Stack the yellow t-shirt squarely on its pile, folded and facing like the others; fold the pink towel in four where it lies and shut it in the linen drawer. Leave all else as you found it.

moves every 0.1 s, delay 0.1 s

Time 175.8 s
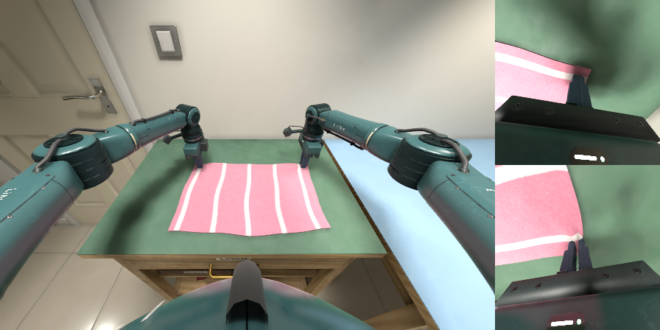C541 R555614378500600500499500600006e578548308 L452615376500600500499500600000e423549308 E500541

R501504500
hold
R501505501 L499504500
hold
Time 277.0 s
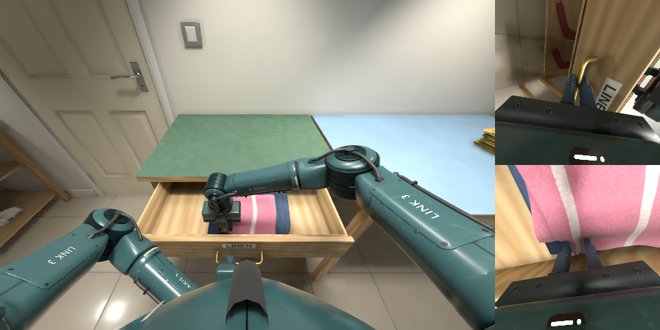C541 R480638324500600504600500501026e549555309 L486644300499563578499422563009e425585293 E500541

R502504500499500501496
R503503500499500501500
R503504500500500500493
R504504500500500500500
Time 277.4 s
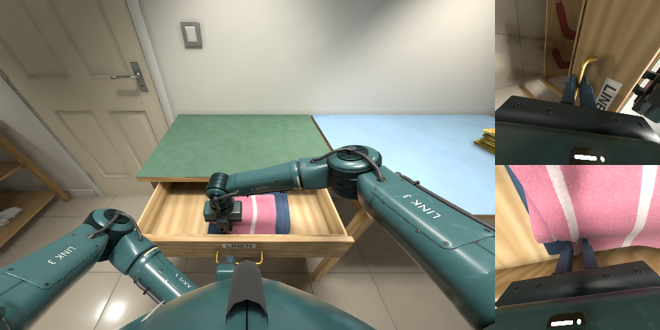C541 R481638324500600503600500501018e550555309 L486644300499563578499422563009e425585293 E500541

R504504500500500500495
R505504500
R505504500499500500500
hold
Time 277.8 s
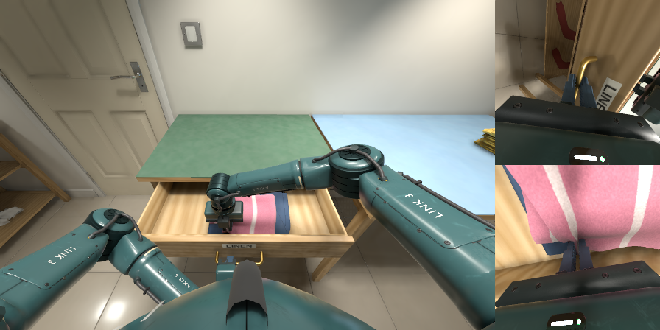C541 R482638324500600504600500501008e551555309 L486644300499563578499422563009e425585293 E500541

hold
hold
hold
R503505500
hold
hold
R503504500
hold
hold
hold
R503505500
hold
hold
R503504500
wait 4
R503505500
hold
hold
R503504500
hold
hold
hold
R503505500
hold
hold
R503504500
hold
hold
hold
R503505500
hold
hold
R503504500
hold
hold
R503505500
hold
hold
R503504500
hold
hold
R503505500
hold
hold
hold
R503504500
hold
hold
R503505500
hold
hold
R503501500
R503497500
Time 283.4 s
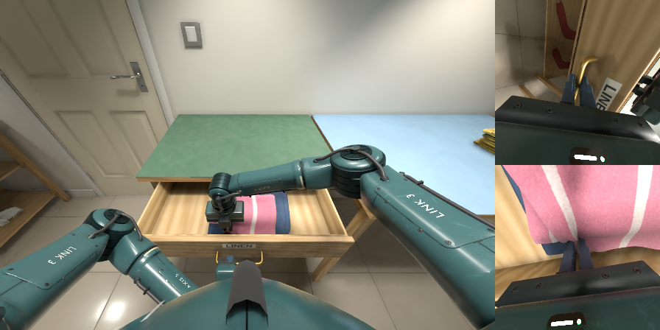C541 R483638324500600503600500501008e552555309 L486644300499563578499422563009e425585293 E500541

R503493500
R502490500500500500500
R501488500
R500487501
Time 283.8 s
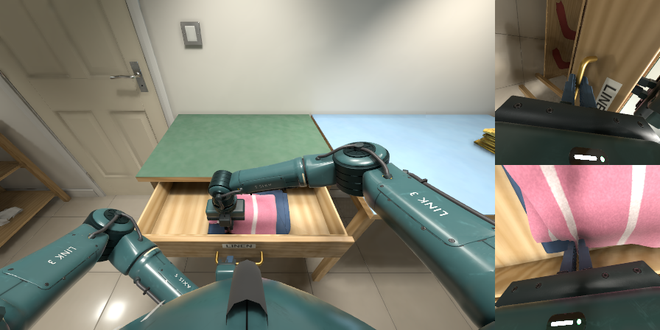C541 R483636324500600503600500501006e553553309 L486644299499563578499422563009e425585292 E500541

R499487502
R499487504
R497487507
R496487511
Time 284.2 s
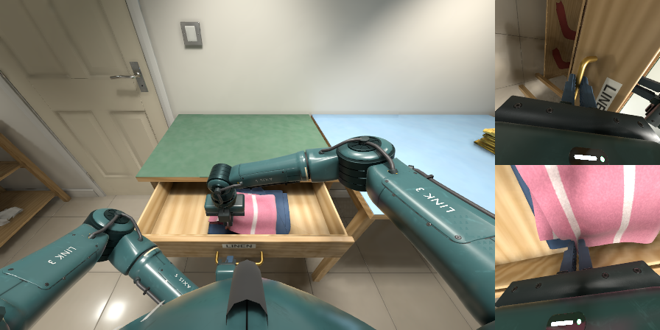C541 R483629325500600503600500501006e553550310 L486644299499563578499422563009e425585292 E500541

R495491511
R495495510
R494498507
R494500507
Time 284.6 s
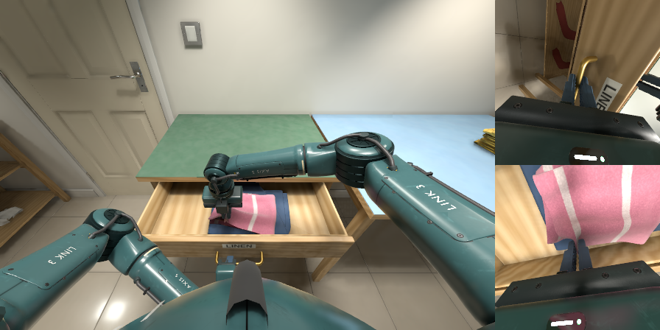C542 R481626329500600503600500501006e551549310 L486644299499563578499422563009e425585292 E500541

R495502506
R496503505
R496504503
R496505503
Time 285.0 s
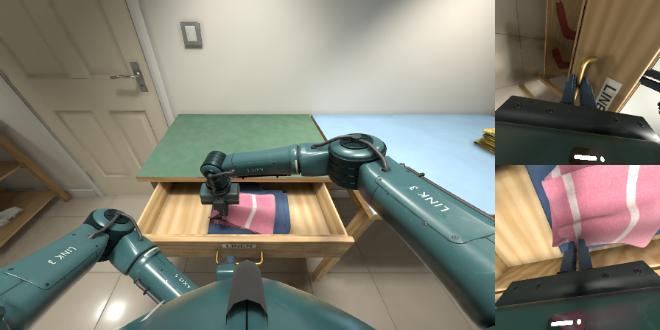C542 R479627332500600503600499501006e548550310 L486644299499563578499422563009e425585292 E500541

hold
hold
hold
R500500500
R501499497
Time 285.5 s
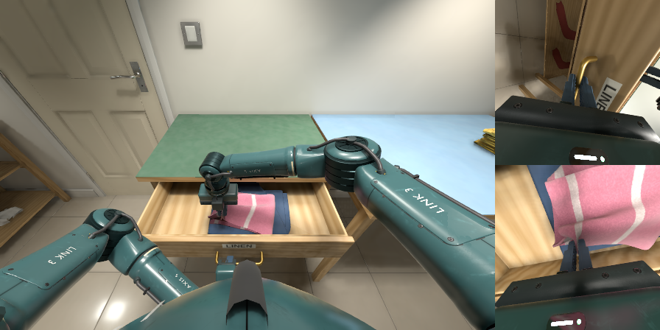C541 R478628332500600503600500501006e547551309 L486644299499563578499422563009e425585292 E500541

R501497494
R502495493
R502493493
R502492494
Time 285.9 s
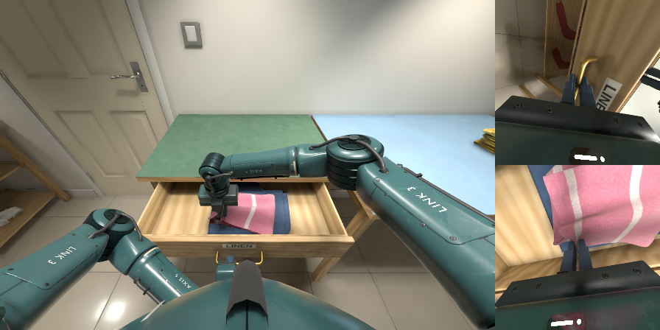C541 R479626330500600503600500501006e548549310 L486644299499563578499422563009e425585292 E500541

R501492496
R501492498
R501491500
R501490501
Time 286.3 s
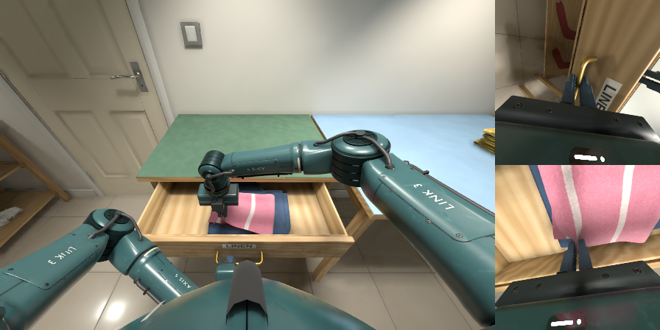C541 R479623329500600503600500501006e550547310 L486644299499563578499422563009e425585292 E500541

R501490502
R501491503
R501492503
R501495503
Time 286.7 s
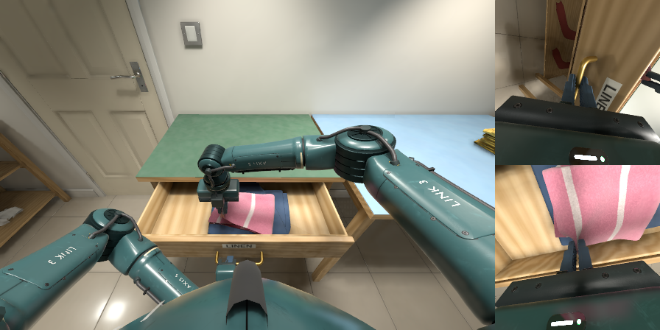C541 R479619329500600503600500501006e550546310 L486644299499563578499422563009e425585292 E500541

hold
hold
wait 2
R499502501
R498504502501500501500
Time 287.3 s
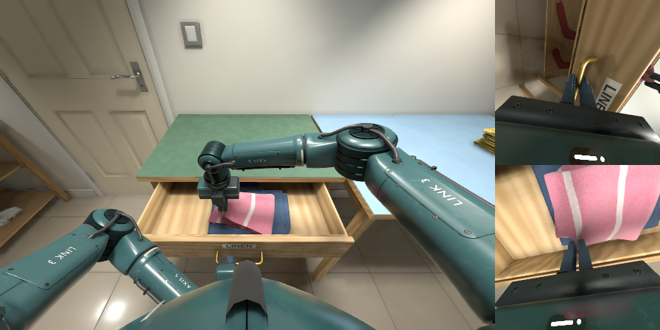C541 R479618330500600503600500501006e550545310 L486644299499563578499422563009e425585292 E500541

R497506503
R497507503
R497507503
R497508502
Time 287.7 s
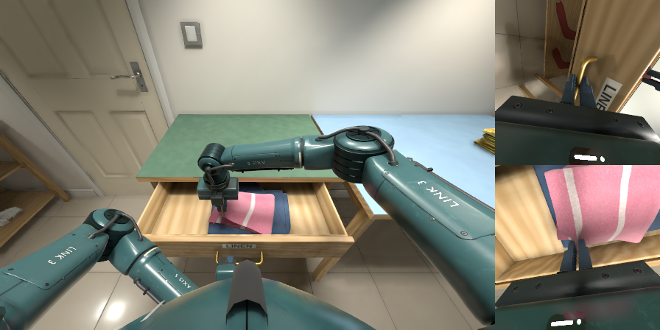C541 R478621331500600504600500501006e549547310 L486644299499563578499422563009e425585292 E500541

R497509502
R497510501
R497511501
R497512501
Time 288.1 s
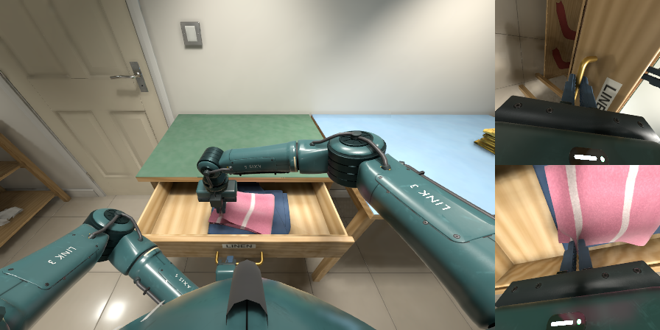C542 R477624332500600504600500501006e547549310 L486644299499563578499422563009e425585292 E500541

R497513501
R498513500
R500511500
R501510500
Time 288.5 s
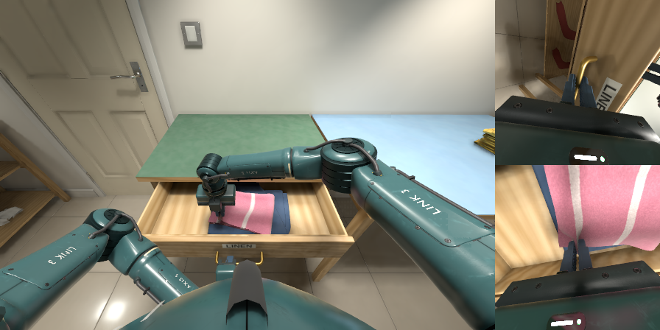C542 R476629332500600504600500501006e545552309 L486644299499563578499422563009e425585292 E500541

R502510500
R502509500500500500497
R502506500
R501503500500500500509
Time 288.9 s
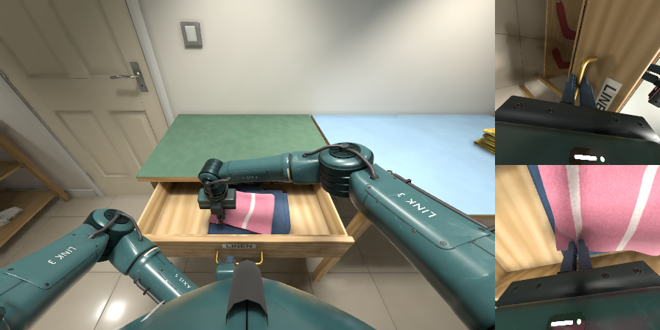C541 R477633332500600504600500501005e545554308 L486644299499563578499422563009e425585292 E500541

R499501500
R498501500500500500511
R496500499
R495500500500500500509
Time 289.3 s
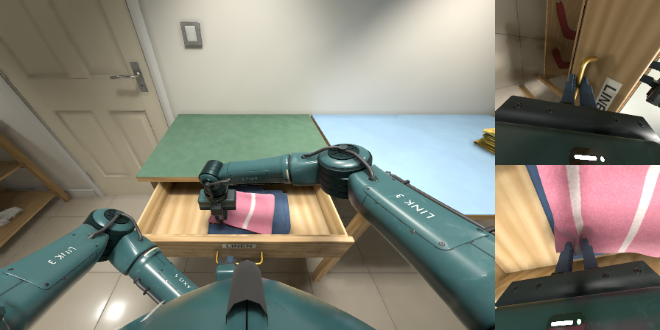C541 R476634332500600504600500501022e544554308 L486644299499563578499422563009e425585292 E500541

R494500500
R494500500500500500506
R495499500
R495499501500500500503
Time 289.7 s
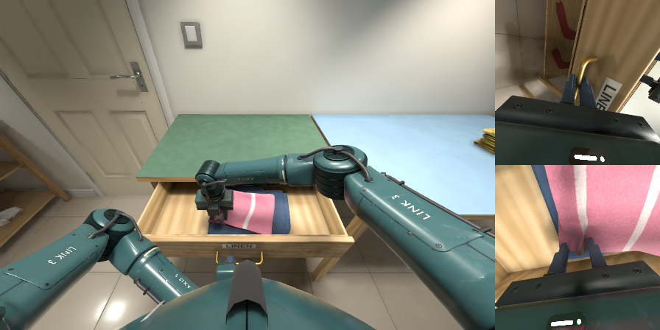C541 R474634332500600504600500501037e542555308 L486644299499563578499422563009e425585292 E500541

R496498501
R496498500
R498498500
hold
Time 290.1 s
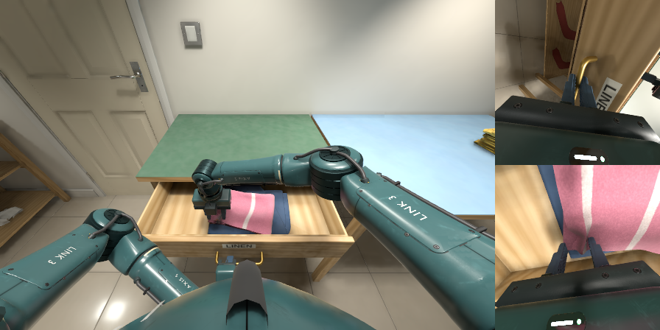C541 R472633332500600504600500501040e540555307 L486644299499563578499422563009e425585292 E500541

hold
hold
R500493500
R501487500
R501482500
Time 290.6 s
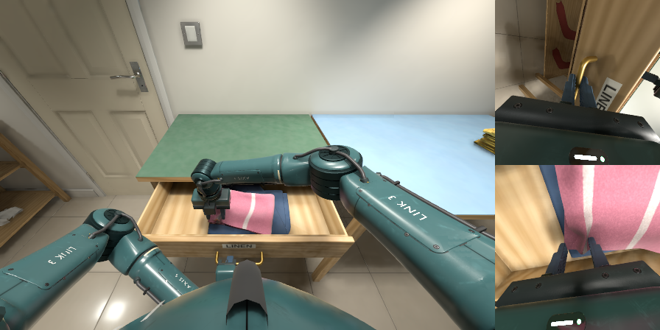C542 R472632332500600504600500501040e540554307 L486644299499563578499422563009e425585292 E500541

R501481500500500500503
R502481500
R503480499499500500503
R504479499
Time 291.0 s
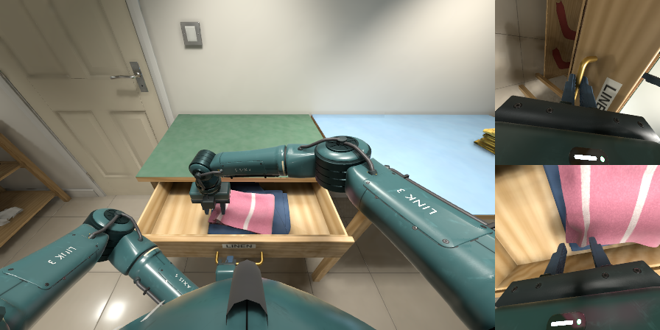C541 R473623332500600504600500501046e543548309 L486644299499563578499422563009e425585292 E500541

R507479498500500500505
R514478498501500500500
R522477497502500500504
R531477497
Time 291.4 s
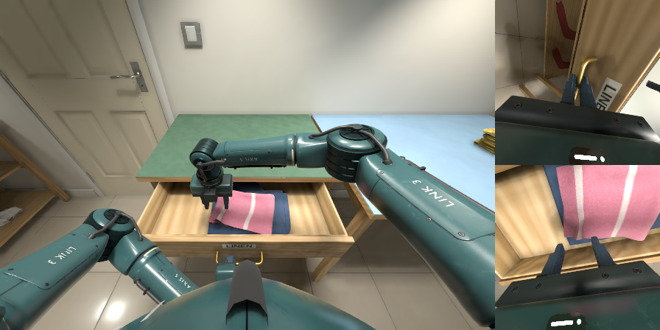C541 R476615331500600504600500501051e547544310 L486644299499563578499422563009e425585292 E500541

R537478496501499500505
R540481496501499500500
R541484497501500500506
R540487498
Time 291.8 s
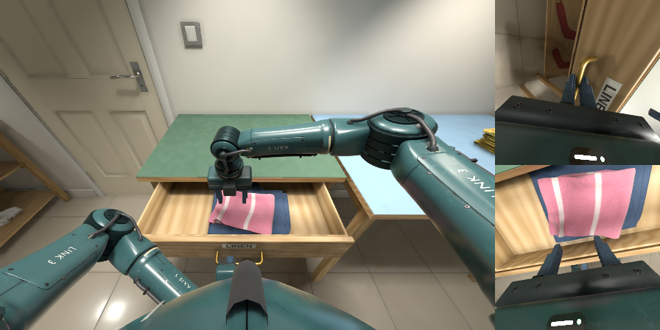C541 R490606330499600507600501502060e563538311 L486644299499563578499422563009e425585292 E500541

R540489498500500499506e537489492
R541490498e536490490
R542491497499500499505e539491487
R543492498
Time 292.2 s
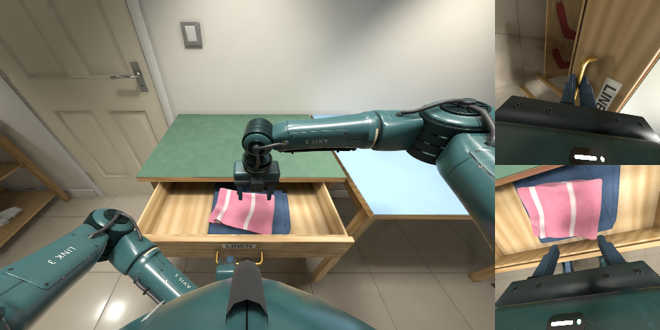C541 R507601329500600508600500502072e579533307 L486644299499563577499422563009e425585292 E500541

R542493498500500500505
R542495498
R542495498500500500504
R540496499
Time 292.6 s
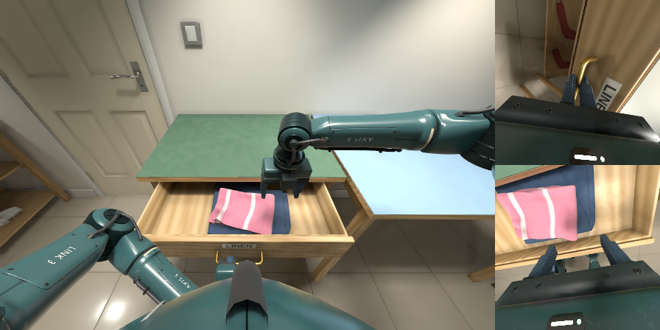C541 R527598328499600508600501501086e599531298 L486644299499563577499423563009e425585292 E500541

R538498499499500500504
R535499499
R532499499
R519500499
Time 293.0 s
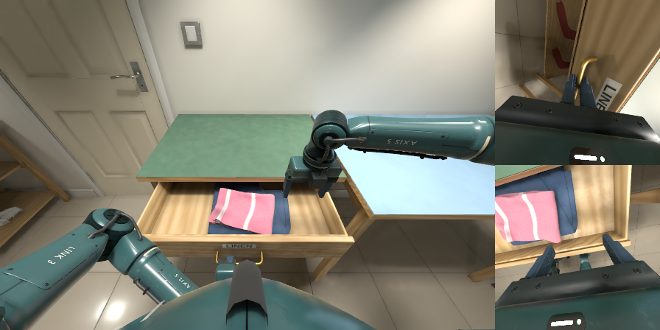C541 R542597327499600507600501501090e610532289 L486644299499563577499423563009e425585292 E500541

hold
hold
R500500500
hold
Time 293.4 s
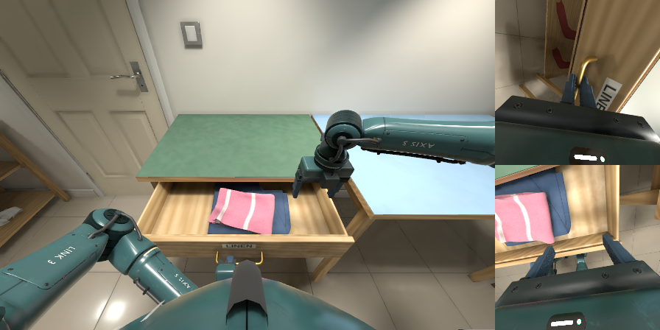C541 R545597327499600507600500501090e612532288 L486644299499563577499423563009e425585292 E500541

L503502501
L503502506
L503502512
L503502516
L503502517
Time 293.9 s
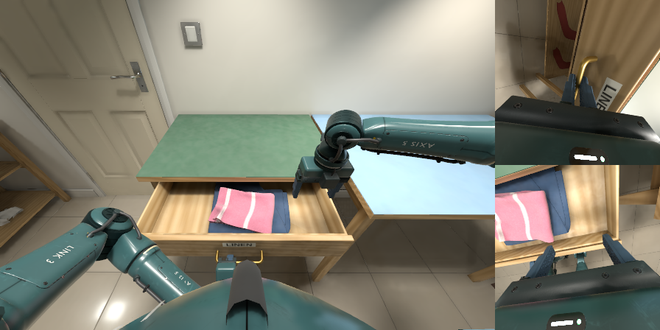C541 R545597327499600507600500501090e612532288 L486644302499564577499423564009e424583293 E500541

L503502518
L503502519
L503502520
L503502520
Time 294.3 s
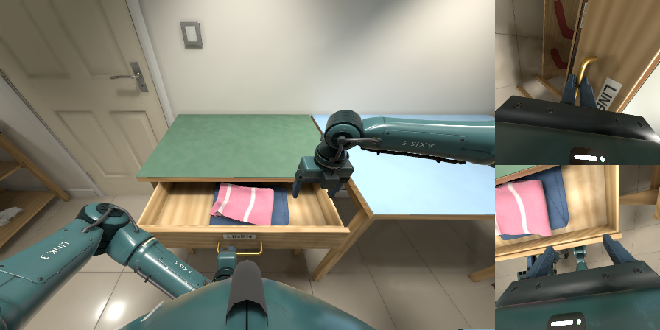C541 R545597327499600507600500501090e612532288 L486644308499564577499423564009e422582294 E500541

L503502520
L503502521
L503502522
L503502523
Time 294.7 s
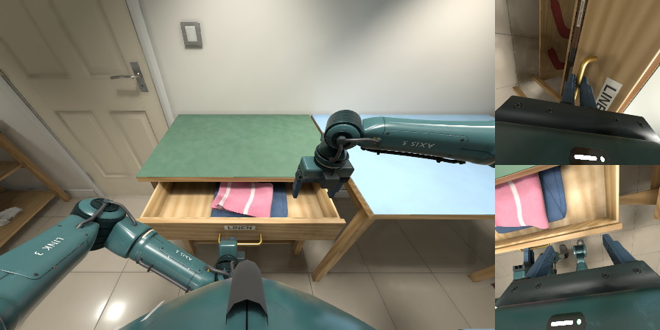C541 R545597327499600507600500501090e612532288 L486644315499564577499423564009e421579296 E500541

L503502523
L502502523
L502502523
L502502522
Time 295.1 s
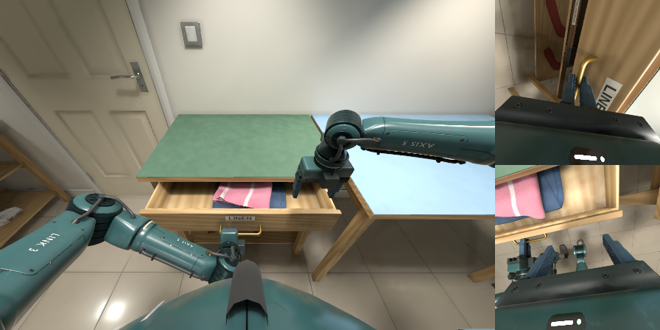C541 R545597327499600507600500501090e612532288 L486644325499564577499423564009e420576297 E500541

L503502523
L503502523
L502502522
L502502521
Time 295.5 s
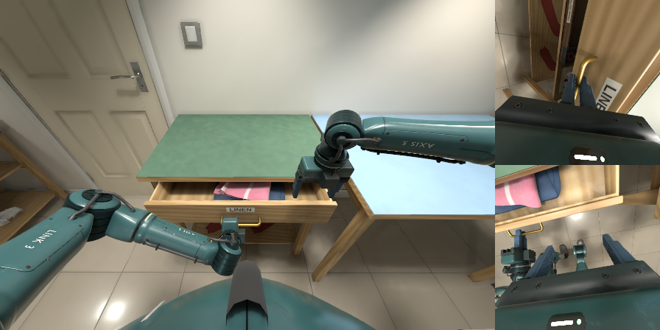C541 R545597327499600507600500501090e612532288 L486644333499564577499423564009e420575298 E500541

L502502522
L502502522
L502502520
L502502520
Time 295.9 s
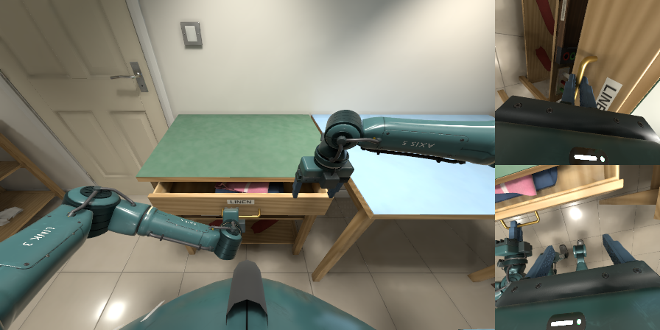C541 R545597327499600507600500501090e611532288 L486644342499564577499423564009e420573299 E500541

L502502520
L502502519
L502502517
L502502516
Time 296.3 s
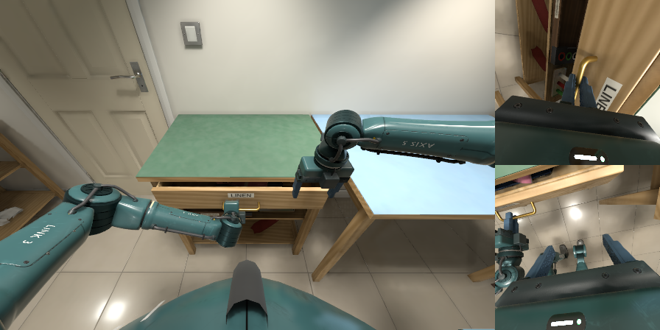C541 R545597327499600507600500501090e612532288 L486644348499564577499423564009e421572300 E500541

L502502516
L502502515
L502502513
L502502508
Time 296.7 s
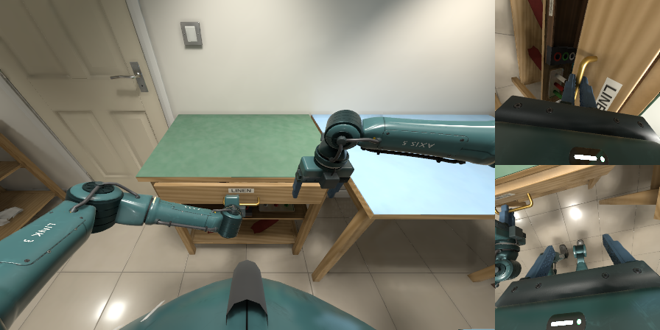C541 R545597327499600507600500501090e611532288 L486644355499564577499423564009e422572300 E500541

hold
hold
L502502502
L502502503
L502502505
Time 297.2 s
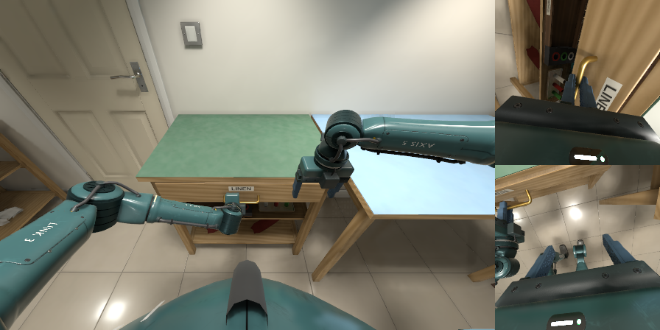C541 R545597327499600507600500501090e612532288 L486644356499564577499423564009e423571300 E500541

L502502507
L502502507
L502502507
L502502506
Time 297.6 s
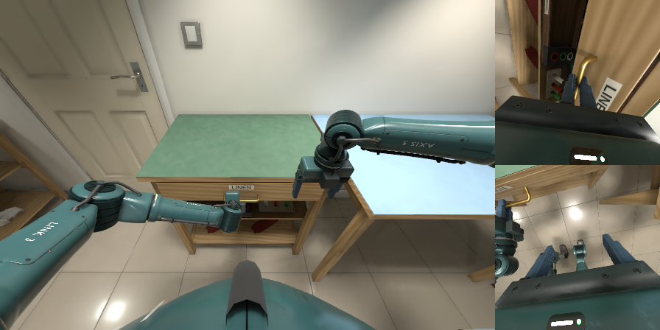C541 R545597327499600507600500501090e612532288 L486644358499564577499423564009e423571301 E500541

L502502506
L502502505
L502502505
L502502505
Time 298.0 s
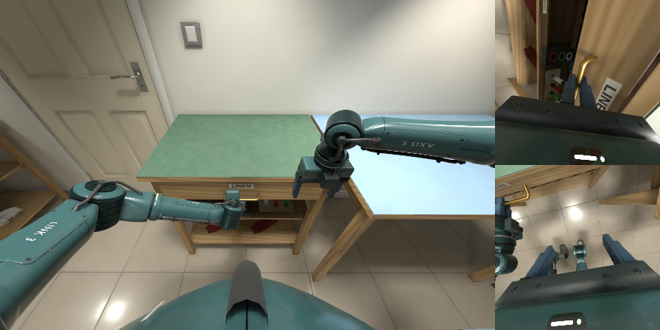C541 R545597327499600507600500501090e612532288 L486644360499564577499423564009e424571301 E500541

L502502505
L502502505
L502502505
L502502505
L502502506
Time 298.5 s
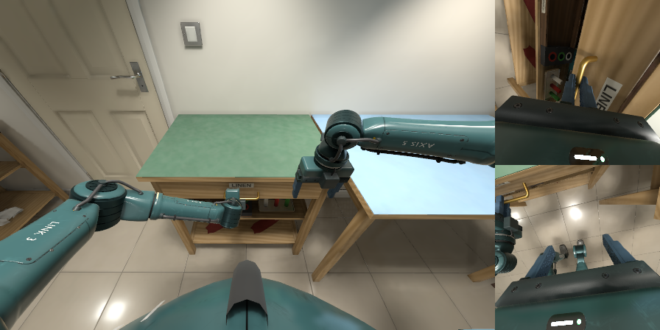C541 R545597327499600507600500501090e612532288 L486644360499564577499423564009e424571301 E500541

L501501501500500500500
hold
hold
hold
hold
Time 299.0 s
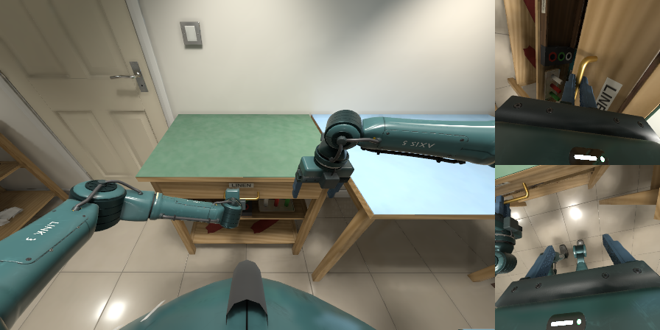C541 R545597327499600507600500501090e611532288 L486644360499564577500423564009e424571301 E500541

hold
L500500500
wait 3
R500500499 L500500500500500500510
R500499497500500500503 L500500500500500500513
R501499496
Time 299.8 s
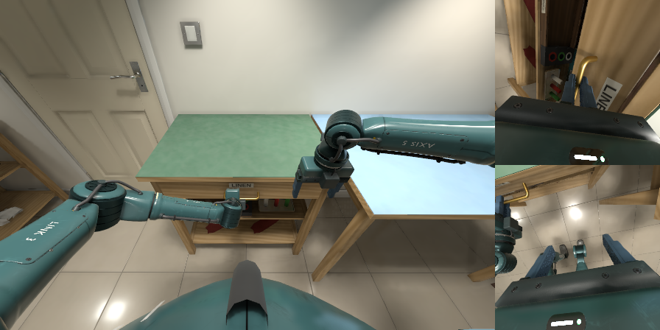C542 R545597327499600507600500501090e612532288 L486644360499564577500423564018e424571301 E500541

R501498496 L500501500500500500508
R501498496 L501501499
R500498495 L502499497500500499500
R500498495 L502494491
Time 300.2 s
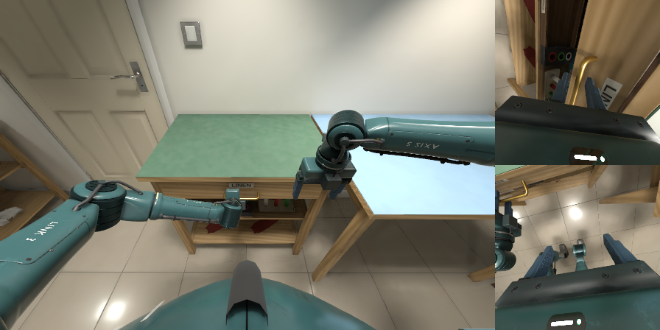C542 R546596325499600507600500501093e613532287 L486644360499564577500423564030e424571301 E500541

R501498495500500500504 L500489485500500500503
R501498495 L500484480
R501499494500500500503 L500481477500500500509
R501498494 L499480477497500500500
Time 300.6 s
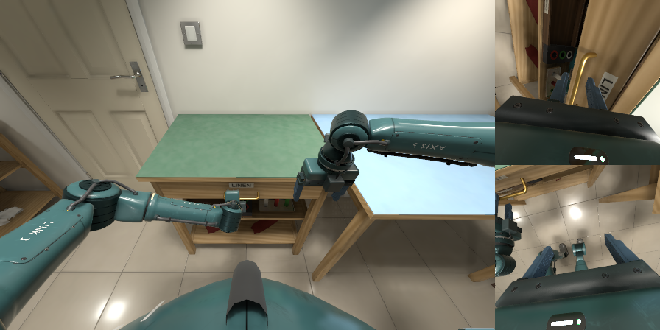C542 R546595323499600507600501501097e613532286 L487640354499564577499423564033e421570300 E500541

R501498494 L498481478494500500512
R501498495 L496481478491500500500e488484502
R501498494500500500504 L494481478490500500514e487482502
R501498494 L491480478489500500500
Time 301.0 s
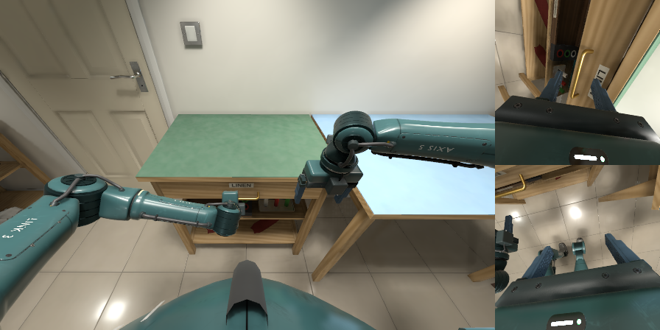C542 R546594320499600507600501501102e615531284 L486631344500571570499430571058e414564301 E500541

R500498494 L489480477489500500513
R500498495 L487478478489500500500
R501498494500500500503 L485478478489500500512
R501498494 L484478479490500500500
